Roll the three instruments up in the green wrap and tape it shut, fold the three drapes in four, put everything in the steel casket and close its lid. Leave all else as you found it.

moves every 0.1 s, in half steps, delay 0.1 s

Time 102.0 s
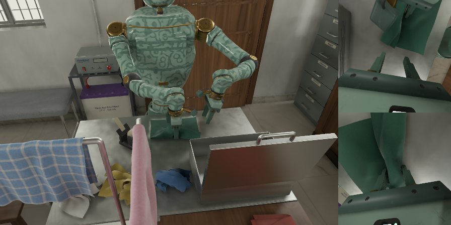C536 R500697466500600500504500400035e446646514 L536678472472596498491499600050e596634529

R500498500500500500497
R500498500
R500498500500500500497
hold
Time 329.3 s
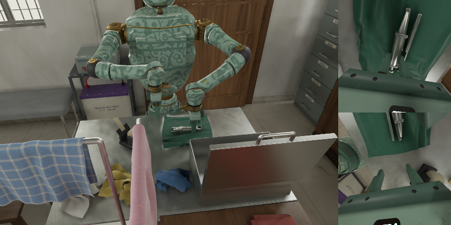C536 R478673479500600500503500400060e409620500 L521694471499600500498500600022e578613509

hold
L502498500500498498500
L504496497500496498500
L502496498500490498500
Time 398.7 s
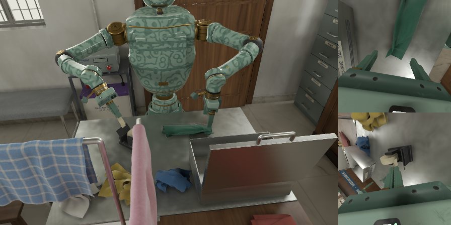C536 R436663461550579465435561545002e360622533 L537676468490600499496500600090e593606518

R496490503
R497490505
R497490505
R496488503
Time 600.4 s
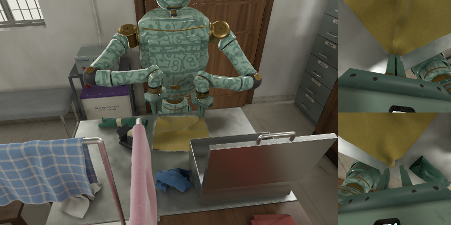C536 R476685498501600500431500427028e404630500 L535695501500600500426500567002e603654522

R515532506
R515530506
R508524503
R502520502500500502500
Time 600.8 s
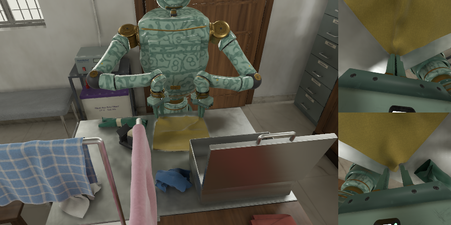C536 R479692499500600500431500427031e407635500 L535695501500600500426500567002e603654522

R500516500
R500514500
R500508502
hold
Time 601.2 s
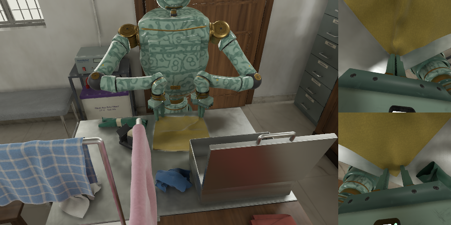C536 R479696499499600500431500427031e407637501 L535695501500600500426500567002e603654522

R500500500500500498497
R500500500500500498496
hold
R500498502500500500503
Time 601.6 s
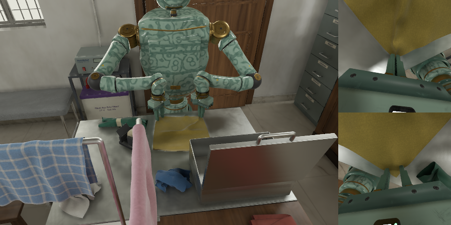C536 R479696499500600500431500427027e407638502 L535695501500600500426500567002e603654522

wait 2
R500500500
hold
R500502500
hold
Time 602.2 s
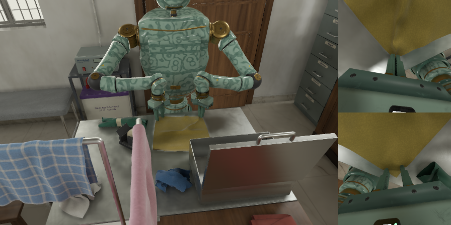C536 R479696499500600500431500427030e407638502 L535695501500600500426500567002e603654522

R500502500
R500504502
R500504502
R500504500500500500495
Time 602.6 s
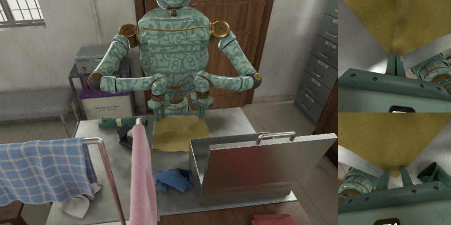C536 R479697499500600500431500427030e407638502 L535695501500600500426500567002e603654522

hold
R498504502500500500497
hold
R498504502500500502495
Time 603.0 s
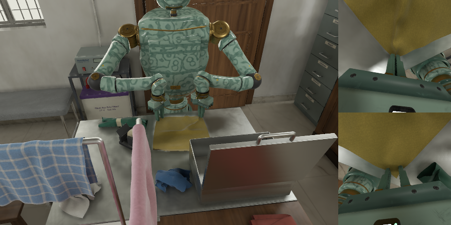C536 R479697499500600500431500427022e407638502 L535695501500600500426500567002e603654522

hold
R500504500500500500497
hold
R498504500500502500495
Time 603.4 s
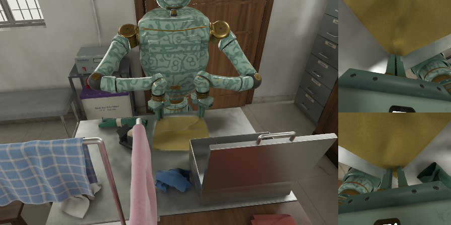C536 R479697499500600500432500427015e407638502 L535695502500600500426500567002e603654522

hold
R498502502500500500497
hold
R500504500500500500497
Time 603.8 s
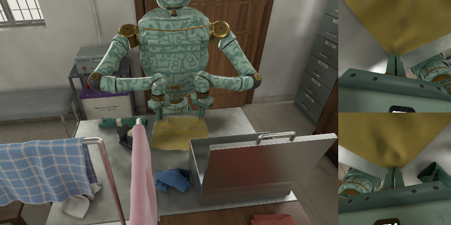C536 R479697499500600500431500427005e407638502 L535695501500600500426500567002e603654522

hold
hold
hold
R498502500500500500514
R498502500500500500522
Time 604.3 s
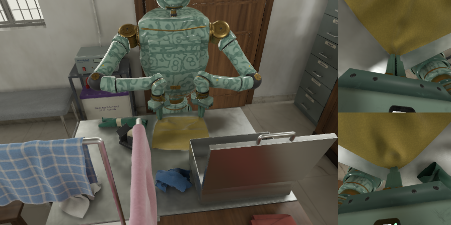C536 R479697499500600500431500427000e407638502 L535695502500600500426500567002e603654522

R500500502
R500500502500500500508
R500498500
R500496500500498500500
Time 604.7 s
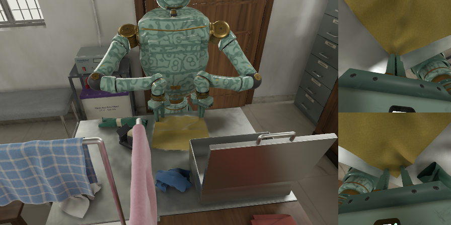C536 R479697499500600500431500427030e407638502 L535695501500600500426500567002e603654522

R498492500500486500500
R498488500500474502500
R498486498500468502500
R498486498500466500500
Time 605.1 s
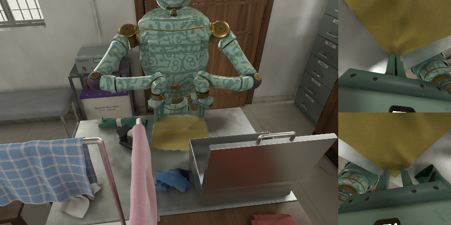C536 R479695499500600500441500419030e407637501 L535695501500600500426500567002e603654522

R498486498500468500500
R498486498500468500503
R498486498500468500500
R498486498500468500500
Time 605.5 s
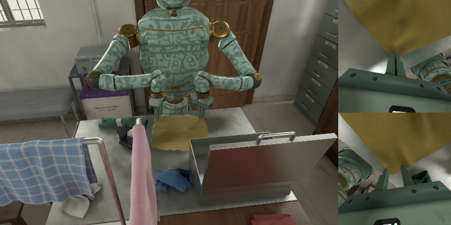C536 R478692499500600500463500407033e406635501 L535695501500600500426500567002e603654522

R498486498500468500500
R498486498500468502500
R496486499500466502500
R498488500500468500500e496502503
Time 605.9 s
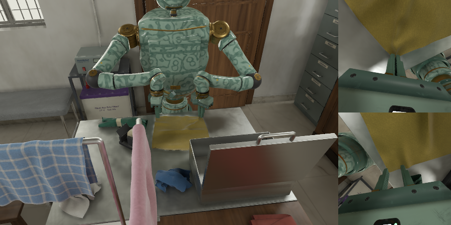C536 R478689498499600500487500401033e406633500 L535695501500600500426500567002e603654522

R498492500500482500500
hold
R500500500
hold
hold
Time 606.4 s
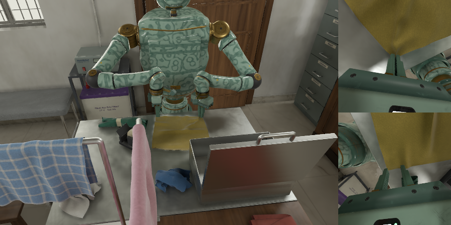C536 R477688498499600500499500400033e406633500 L535695501500600500426500567002e603654522

hold
R495520507500496498500
R490538512500492498500
R491534509
R498520502
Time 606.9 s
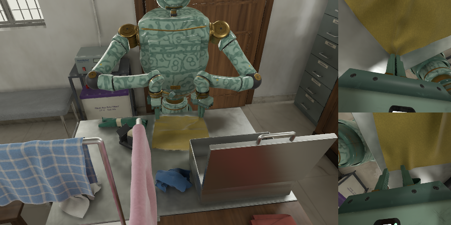C536 R476693500500600500502500400033e404637503 L534695501500600500426500567002e603654522

R500514500
R500510502
R500506502
hold
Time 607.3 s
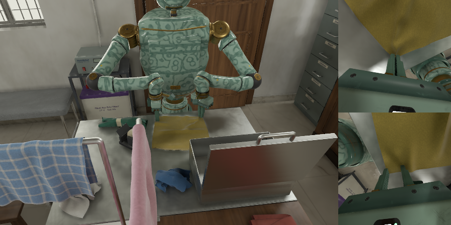C536 R476696500500600500502500400033e404639504 L535695501500600500426500567002e603654522

hold
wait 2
R500502500
R500504500
R500504502
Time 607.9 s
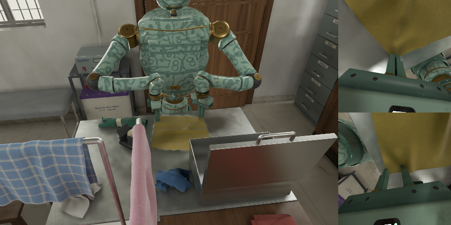C536 R476696500500600500502500400033e404639504 L535695501500600500426500567002e603654522

R500504502500500500497
hold
R498504500500500500495
hold
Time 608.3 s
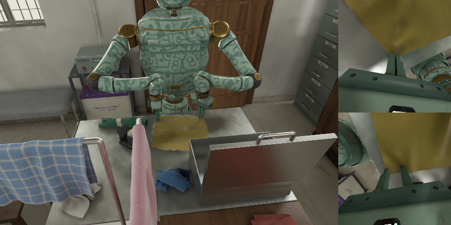C536 R476697500500600500502500400030e404640505 L535695502500600500426500567002e603654522

R498504500500500500497
hold
R498502502500500500495
hold
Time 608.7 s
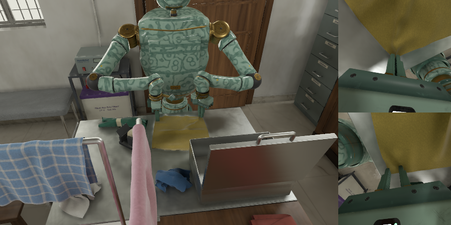C536 R476697500501600500503500400023e404640505 L535695502500600500426500567002e603654522

R500504500500500500497
hold
R498504500500500502495
hold
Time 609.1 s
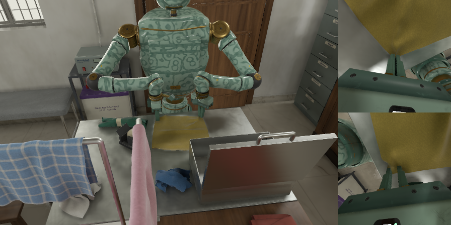C536 R476697500501600500503500400016e404640505 L535695502500600500426500567002e603654522

R500502502500500500496
hold
R498504500500500500496
hold
R498504500500500500504
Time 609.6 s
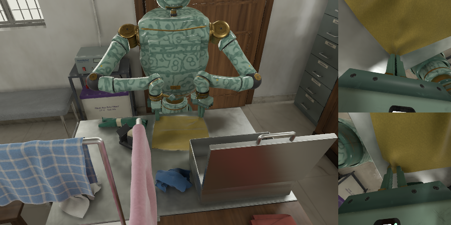C536 R476697500500600500503500400013e404640505 L535695501500600500426500567002e603654522

hold
hold
R500504502500500500490
hold
R498502500500500500495
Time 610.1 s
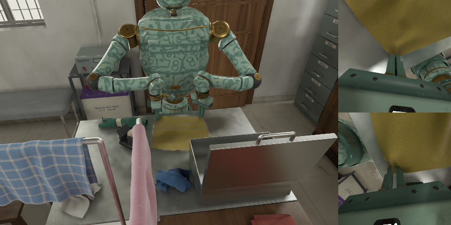C536 R476697500501600500503500400010e404640505 L535695502500600500426500567002e603654522

R498504500500500502495
R500504500500500502495
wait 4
R498502500
R498500500
R500498502
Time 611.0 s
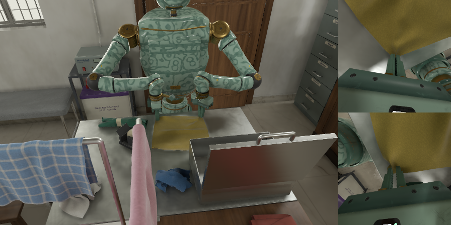C536 R476697500500600500503500400010e404640504 L535695501500600500426500567002e603654522

R500494502
R500488500
R497486496
R499484496
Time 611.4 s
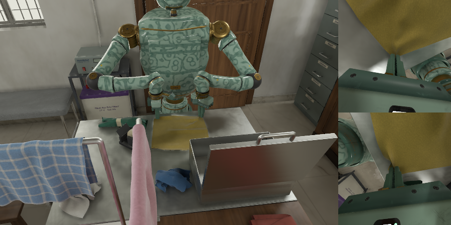C536 R476695500500600500503500400003e404638504 L535695502500600500426500567002e603654522

R500480498
R500486500
hold
hold
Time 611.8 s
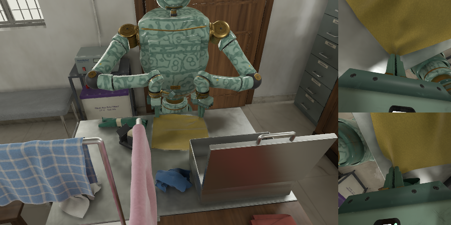C536 R476692499500600500503500400003e404636503 L535695501500600500426500567002e603654522

hold
R502476486497502496497 L502474486496508501500
R502456471495502495500 L502448471492514503500
R503448467493500495500 L503440463492516503500
R503448467493500493504 L503440465492516503500
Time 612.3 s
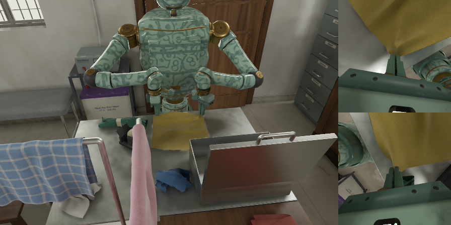C536 R476686495502600497502497400002e403633502 L535688497499600496431502572002e603651519

R503448465493500493500 L503440465492514503500e503468477
R503448467493500495500 L501440465492514503500e501472480
R503448467493502495500 L501440464492516503500
R503448465493502493500 L505440463492516503500
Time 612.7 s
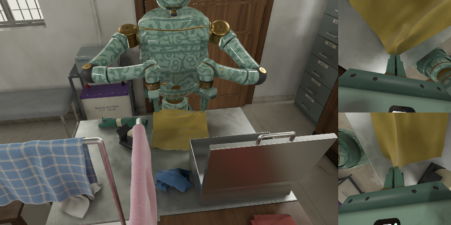C536 R477676488507600493502493400002e402626500 L535677490496600492439504579002e604643514

R509446464493500493500 L511440464492514501500
R517442463493500495500e512474486 L517440463492514501500
R523440462493500495500 L521440461492514501500
R523440460493502495500 L521442463492512499500e506470489
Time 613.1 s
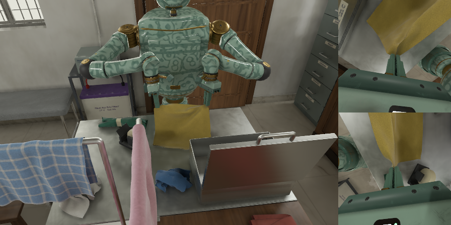C536 R480662479512599487501487401002e402620498 L538662481493599486449508586002e606635510

R521442461493502493500 L521442463492512499500e505472489
R521442463493500493500 L521440461492512499500e505470491
R521440463491500495500 L521440461492512499500e507462491
R525440462491502495500 L525442464492512499500e513456494
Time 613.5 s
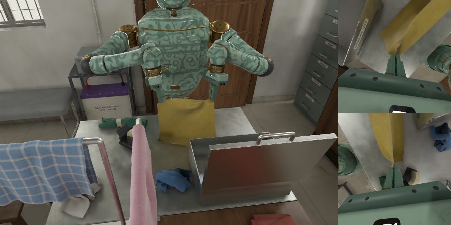C536 R484649470516597482499482402002e406613494 L543649472491598481458514589002e607628508

R542448466493504491500 L542448468494510501500e525466508
R562456471494504489500 L562454469494508501500
R573458473495504491500 L573458473494508501500
R575458473495504491500 L575460473496508501500
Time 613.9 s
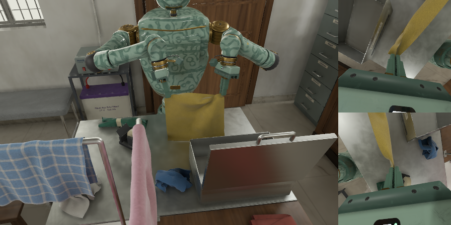C536 R495639463521595478496478402002e414608491 L553638465489597477464518592002e612621510

R573458473492504489500 L573460473496506501500e532474526
R573462471492504489500 L573462473496506501500e528478524
R575476473 L573474475
R577490475497500496500 L575490475
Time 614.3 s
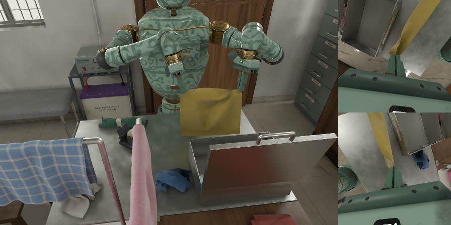C536 R509631457526593474492475403002e428603487 L567631459487596476469519593002e619616515

R577498475 L577498475
R572500478 L572500478
R545500487 L543500488
L514498496
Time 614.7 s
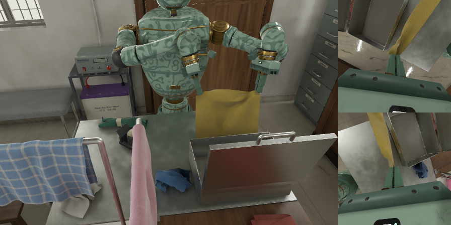C536 R527630451527593474492475403002e445602486 L585630454487596476469519593002e622617519

hold
hold
L500500502
hold
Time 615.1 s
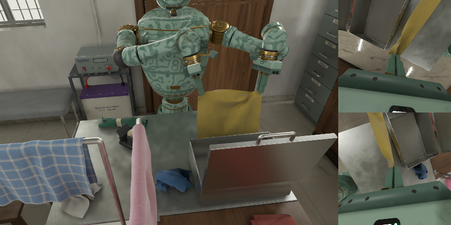C536 R527630451528592473491475404002e447602486 L586630453487596475469520593002e622617519

R522500497e527506502 L520498495
R553500486 L550500485
R560504485 L558504481
R539506490 L539506488
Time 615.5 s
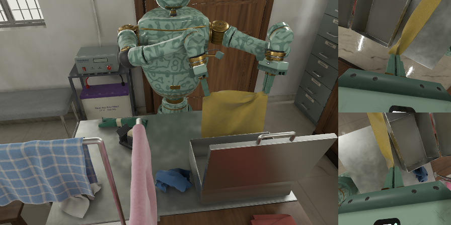C536 R534631449527593474492475403002e453602487 L593630451487596476469519593002e623617520

R515506494 L515506494
R509506495 L509506495
R514506496500500500500 L511508494
R516508496 L516508496
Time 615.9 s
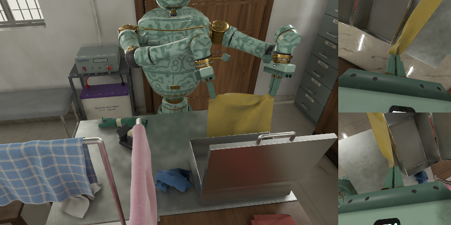C536 R538632448528592473491475404002e459603488 L596632449487596475469520593002e623618520

R511516508 L509516509
R502528528 L502528528
R498534543 L498536543
R499536547 L499536547
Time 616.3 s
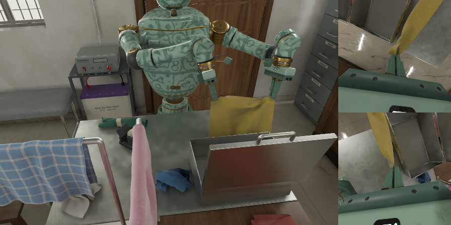C536 R541637451527592473491474404002e460605488 L599637452488596475469520593002e625621524

R498538545502500502500 L498538545502502500500
R496542543505500503500 L498542545504504499500
R498542545507498503500 L498542545506506499500
R499542547507498503500 L498540545506506499500
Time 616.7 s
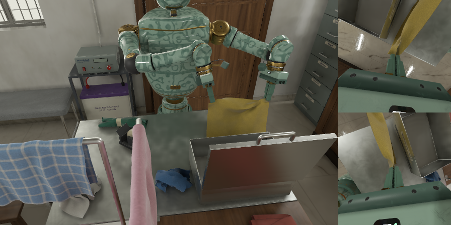C536 R540646461526593475492476403002e457610488 L598646462488596476470519594002e630625534

R499540547507498503500 L498542545506506501500
R498542545507498503500 L498542545506506501500
R498540543507498503500 L498540545506506499500
R498538543506498501500 L498538543506506499500
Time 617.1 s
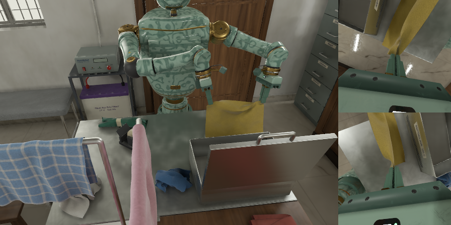C536 R540655470525595479494480402002e456615488 L598655472487597481474515595002e633626543

R498534541506498501500 L500536540506506499500
R498534541506498501500 L500534540506508499500
R500536540506498501500 L498536541506508499500
R500536540506498499500 L498536539506508499500
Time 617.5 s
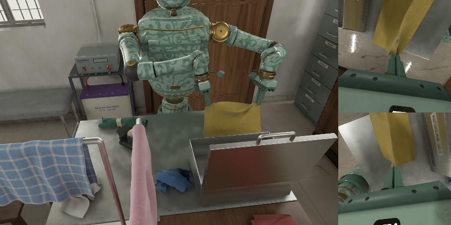C536 R540663479524596484495485401002e455619489 L598663481487598486480512597002e636625551

R498524531506500499500 L500524528
R498510514 L500510514502502500500
Le498506500
hold
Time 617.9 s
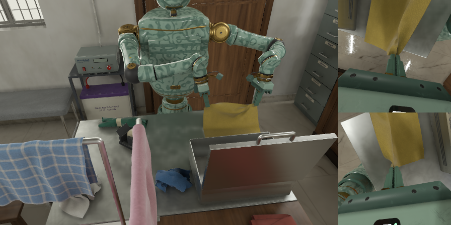C536 R540668484524596487495488401002e455623489 L598668485487598488482509598002e637622556

hold
hold
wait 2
R498502484498498498500 L500502484498512498500
R497504468495496497500 L501504467493524497500
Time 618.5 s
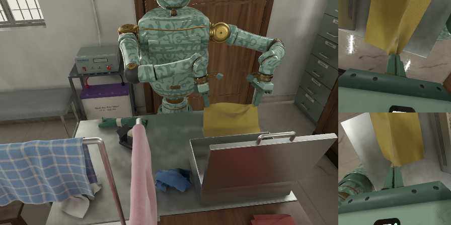C536 R540668484524596487495488401002e455623489 L598668485487598488482509598002e637623556

R496506460493496495500 L502504459492528497500
R497506462493496495500 L502506459491528495500
R499514464495498497500e495524505 L500514462491526495500
R500522462495500497500 L500524460489522495500
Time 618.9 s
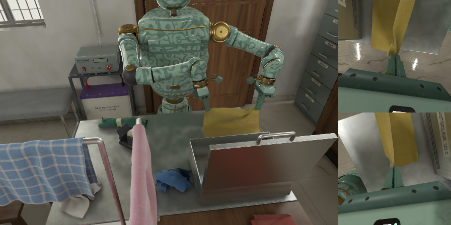C536 R539669477528595484498484401002e453625490 L598669477486598486502514599002e633631550

R500528462493502497500 L500528460487520494500
R500528462493502497500 L502526459485520494500
R501526464495502497500 L500526462485522494500e472544488
R501526464495502497500 L500528462487522494500
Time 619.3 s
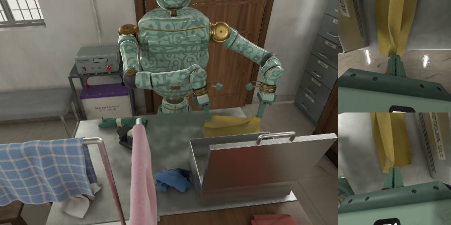C536 R539675468529594481497481402002e453630491 L599675468487597480519522596002e628639546

R501532464495502497500 L501534464489520494500
R501538467 L501536465489520494500
R502538469496500499500 L501538467489520494500
R500538470 L502538469489520494500
